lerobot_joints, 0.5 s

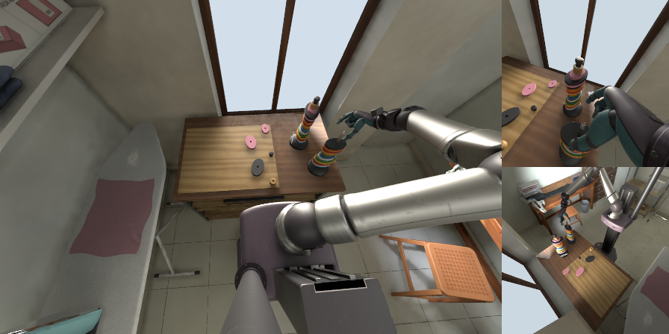R joints 88 49 51 92 10 43 -49, 464 -292 1131, 1 42 -91, 100 -3 0, 57, tips 15 -3 125, 15 95 125, 7 43 69, -10 41 60, -22 40 54. Torso joints 846. Base. Camera 5 146 1713, 46 -3 -89, -7 -100 0
{"j1.pos": 87.6, "j2.pos": 49.4, "j3.pos": 50.7, "j4.pos": 92.0, "j5.pos": 9.9, "j6.pos": 43.0, "j7.pos": -48.8, "grip.pos": 59, "thumb_x.pos": 15.2, "thumb_y.pos": -2.5, "thumb_z.pos": 124.6, "index_x.pos": 14.6, "index_y.pos": 94.6, "index_z.pos": 125.3, "middle_x.pos": 6.6, "middle_y.pos": 43.4, "middle_z.pos": 69.2, "ring_x.pos": -10.1, "ring_y.pos": 41.1, "ring_z.pos": 60.2, "little_x.pos": -21.8, "little_y.pos": 40.3, "little_z.pos": 54.3, "t1.pos": 846.3, "forward.pos": 0.0, "left.pos": 0.0, "turn_left.pos": 0.0}

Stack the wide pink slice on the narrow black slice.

{"j1.pos": 76.3, "j2.pos": 35.6, "j3.pos": 49.8, "j4.pos": 114.2, "j5.pos": 22.1, "j6.pos": 8.5, "j7.pos": -28.5, "grip.pos": 58, "thumb_x.pos": 15.1, "thumb_y.pos": -2.1, "thumb_z.pos": 124.5, "index_x.pos": 14.7, "index_y.pos": 94.9, "index_z.pos": 125.2, "middle_x.pos": 6.6, "middle_y.pos": 43.4, "middle_z.pos": 74.2, "ring_x.pos": -10.1, "ring_y.pos": 40.4, "ring_z.pos": 65.3, "little_x.pos": -21.6, "little_y.pos": 39.7, "little_z.pos": 58.3, "t1.pos": 846.2, "forward.pos": 0.0, "left.pos": 0.2, "turn_left.pos": 0.0}
